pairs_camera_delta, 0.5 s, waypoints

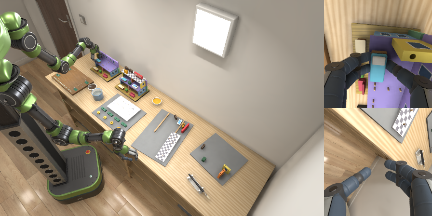R -184 321 1384, 55 59 59, 83 -40 -38, 24, tips 0 -21 145, 12 20 147, -12 20 147. L -613 -458 2061, 1 67 75, 68 -56 48, 20, tips 0 19 144, 12 -18 146, -12 -17 145. Base. Camera 2233, 1 -65 -76

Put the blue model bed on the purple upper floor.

R: position x=+0 y=+0 z=+0 grip=-1 thumb thumb_x=+0 thumb_y=+0 thumb_z=+0 index index_x=+0 index_y=+0 index_z=+0 middle middle_x=+0 middle_y=+0 middle_z=+0 | L: position x=-1 y=+9 z=+9 rotation rx=-0.1 ry=+0.3 rz=+0.0 grip=-15 thumb thumb_x=+0 thumb_y=-24 thumb_z=-11 index index_x=+0 index_y=+20 index_z=-8 middle middle_x=+0 middle_y=+20 middle_z=-8 | base forward=+0 left=+0 turn_left=+0.0
